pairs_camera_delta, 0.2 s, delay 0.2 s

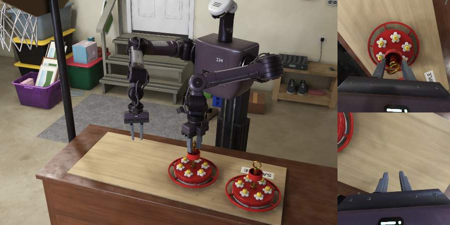R -145 112 1618, 2 96 27, -99 6 -13, 28. L 106 145 1466, -1 89 46, 77 -29 57, 40. Base. Camera 954, 1 -89 -46

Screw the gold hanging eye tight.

R: position x=+0 y=+0 z=+0 rotation rx=+0.1 ry=+0.0 rz=+0.0 | L: position x=+1 y=+1 z=+0 rotation rx=+0.6 ry=-43.6 rz=-22.7 | base forward=+0 left=+0 turn_left=+0.0
